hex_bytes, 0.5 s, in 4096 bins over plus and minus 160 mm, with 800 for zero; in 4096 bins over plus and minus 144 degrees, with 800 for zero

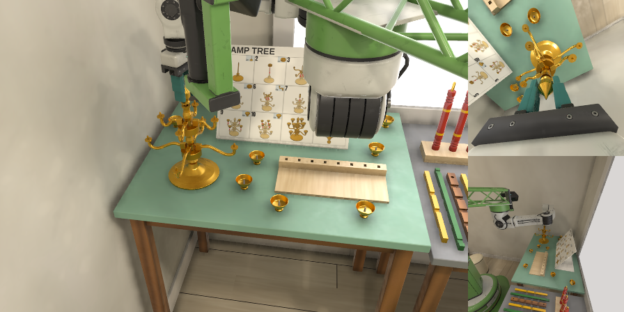R -147 500 968, 0 100 0, -51 0 -86, 29. Base. Camera 765, -2 59 81, 100 4 0

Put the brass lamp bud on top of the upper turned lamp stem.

80A80284C80780394FFEB800800800
